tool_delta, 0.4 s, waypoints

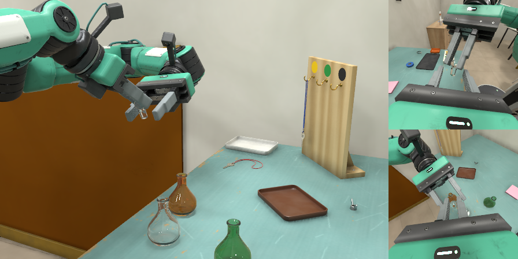R -101 165 758, 59 64 50, 64 0 -77, 18. L -95 193 765, -36 31 -88, -90 14 42, 50. Camera 447, 0 28 96, 100 0 0

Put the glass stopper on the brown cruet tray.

R500500500500500500482 L500500501500500500460
